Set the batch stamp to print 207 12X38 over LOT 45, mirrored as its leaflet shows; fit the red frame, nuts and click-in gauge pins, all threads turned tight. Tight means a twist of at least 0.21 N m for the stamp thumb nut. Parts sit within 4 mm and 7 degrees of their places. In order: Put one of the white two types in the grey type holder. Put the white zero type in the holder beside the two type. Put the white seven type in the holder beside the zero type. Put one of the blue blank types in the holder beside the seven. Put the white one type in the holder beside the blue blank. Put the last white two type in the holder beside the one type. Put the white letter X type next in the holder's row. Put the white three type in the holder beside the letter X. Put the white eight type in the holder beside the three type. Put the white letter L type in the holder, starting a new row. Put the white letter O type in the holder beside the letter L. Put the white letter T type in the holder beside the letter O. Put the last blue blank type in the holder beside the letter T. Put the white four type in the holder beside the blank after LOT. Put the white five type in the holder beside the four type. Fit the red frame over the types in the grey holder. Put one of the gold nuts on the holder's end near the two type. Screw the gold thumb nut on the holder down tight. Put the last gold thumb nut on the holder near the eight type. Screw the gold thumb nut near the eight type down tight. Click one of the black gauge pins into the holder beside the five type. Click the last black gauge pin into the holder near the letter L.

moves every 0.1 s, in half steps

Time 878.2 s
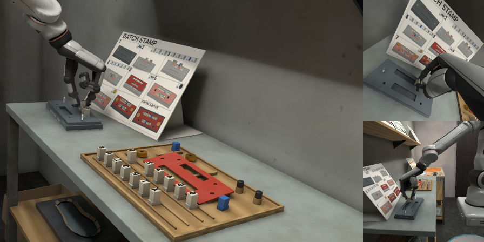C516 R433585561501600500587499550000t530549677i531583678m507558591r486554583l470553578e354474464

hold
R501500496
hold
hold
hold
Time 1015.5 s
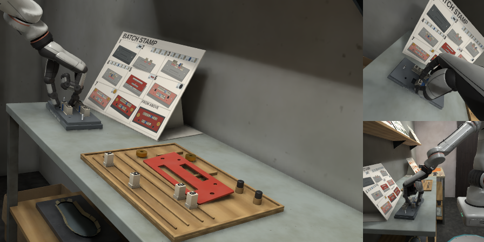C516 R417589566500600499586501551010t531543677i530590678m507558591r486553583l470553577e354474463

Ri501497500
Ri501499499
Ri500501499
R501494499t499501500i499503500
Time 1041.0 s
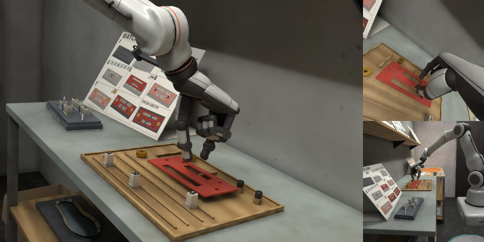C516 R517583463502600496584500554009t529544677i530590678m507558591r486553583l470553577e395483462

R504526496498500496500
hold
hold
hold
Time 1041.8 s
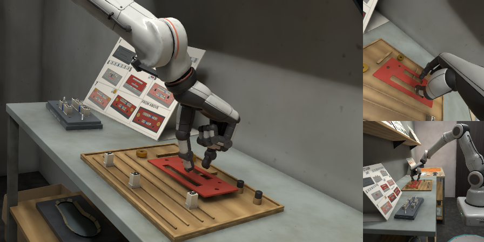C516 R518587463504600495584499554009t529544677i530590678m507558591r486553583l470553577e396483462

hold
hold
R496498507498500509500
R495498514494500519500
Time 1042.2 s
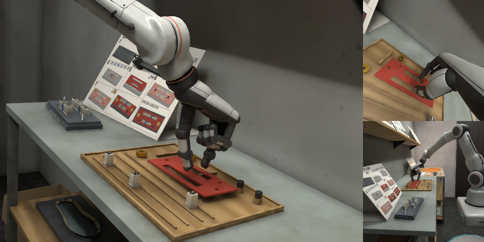C516 R517587464500600494584504554009t529544677i530590678m507558591r486553583l470553577e397483462

R495498520491500525500
R497500519490502526500
R497504516491502525500
R496512513493502520500
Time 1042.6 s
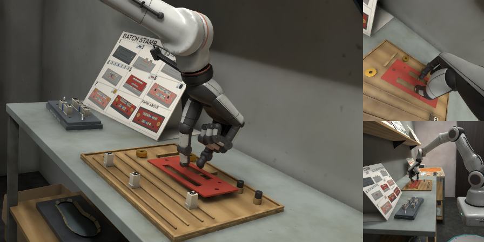C516 R516588467482598488582522552009t529544677i530590678m507558591r486553583l470553577e404487464

R496518507495500512500
R497518503
R500510503
R503502506
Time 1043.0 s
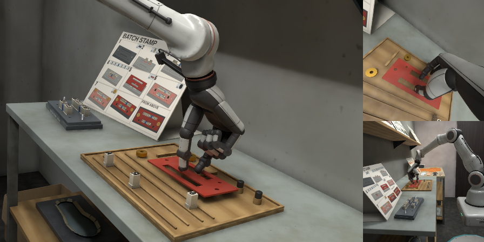C516 R516591468478597486581526552008t529544677i530589678m507558591r486553583l470553577e407489464

R503498506
R504498504i500501500
Ri500502500
Ri500504500
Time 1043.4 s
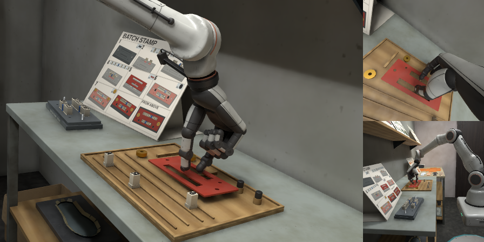C516 R517591469478597486581526552008t529544677i530588678m507558591r486553583l470553577e408490465

R497494500i500505500
R497490500i500506501
R497482500i500505501
R497476497i500499501
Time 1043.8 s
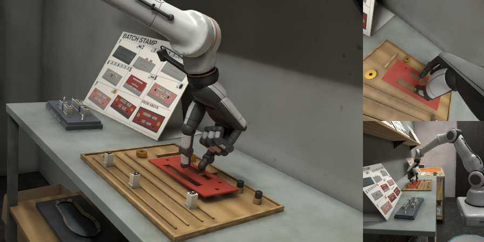C516 R517588469478597486582526552011t529544677i530594678m507558591r486553583l470553577e407489465

R498482490502500491500i500496500
R499492486506500481500
R499498483509498475500
R500498479510498474500
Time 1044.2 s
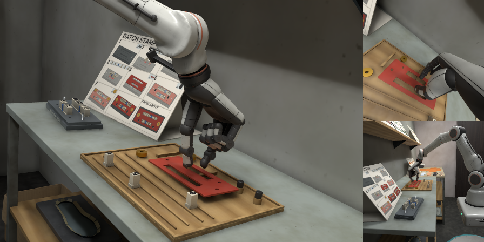C516 R518587467489599490583515553009t529544677i530590678m507558591r486553583l470553577e402486463

R500498479509500475500
R499498483507500480500i500499500
R498500490504500487500
hold
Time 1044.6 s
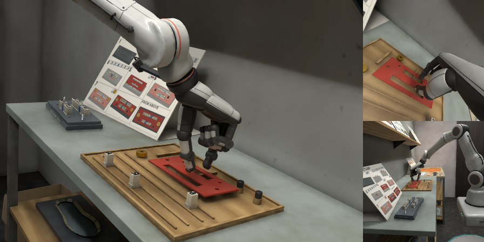C516 R519587463504600494584499554008t529544677i530590678m507558591r486553583l470553577e397483462

hold
R499498501
Ri500501500
Rt499494501i501509502m500498506
Rt497476503i502528504m500500533r500501502
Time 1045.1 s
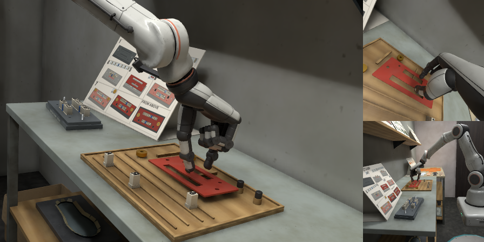C516 R519587463504600494584500554014t528540678i530596680m507556596r486554583l470553577e397483462

Rt495458502i502540502m500536574r500500503l501501502
Rt494455498i503545496m501582575r500502507l501501504
Rt496465495i502530495m502578545r500501505
Rm501547510
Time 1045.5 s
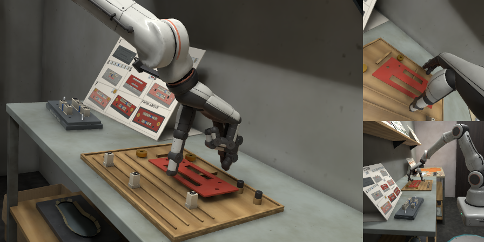C516 R519587463504600494584500554130t522489676i534647678m509633678r487555590l470554581e397483462

Rt499492498i500504499m501522500r500501502l500500502
hold
Rr499501502l500501502
Rt500502501i500498501m500497500r499501503l500501502
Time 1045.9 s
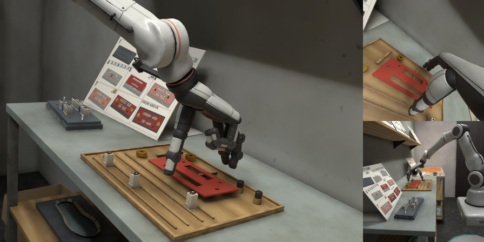C516 R519587463504600494584500554136t521484675i533649677m509648678r486556592l470555584e397483462

R497506500t500508501i500492501m500490500
R494516500503502500500t500512502i500488501m500488500
R494518500t500513501i500488500m500488500
R496516499500502500500i500490500m500488500
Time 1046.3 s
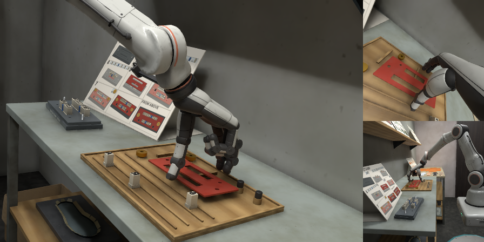C516 R518590463504600496585499553115t521497677i533633678m509633678r486557594l470555585e397484461

R497512500i500491500m500495500
R499510501i500496500m500496500
R499508501t500502498i500497500m500498500
R497510500t500498500i500501500m500499500
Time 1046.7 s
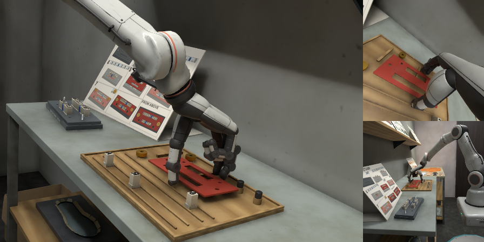C516 R518593464504600495585499553104t521502677i533627678m509627678r486557594l470555585e398484461

R497510500t500508501i500495500m500494500r500501498l501501498
R497512500t501521501i500488500m500488499r500500496l501500496
Rt501534499i499482500m500483498r500500496l501501496
Rt502536498i499485499m500486498r500500496l501501496
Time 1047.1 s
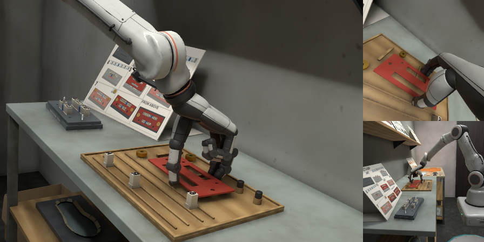C516 R518593463502600494585501552087t521508678i533616679m509615677r486557590l470556581e399484462

Rt500500499i501512500m500512501r500500503l500500503
Ri501514499m500514501r500500503l500500502
Rt500486499i501518499m500515501r500500503l500500503
Rt501490499i501510499m500503500r500501502l500499502
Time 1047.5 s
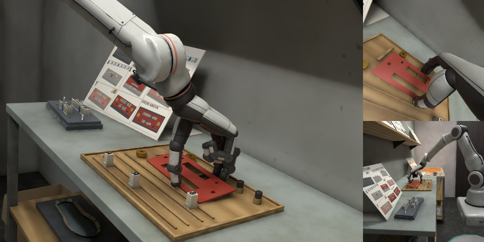C516 R518594464503600495585500553101t521508676i534631678m509629678r486557592l470556583e399485461

Rt501501500i500501500m500497500
R497496500500500500500t501502501i500488501m500491500r500500501
R496490499499502501500i500486501m500489500
R496484499t500501500i500489500m500495500
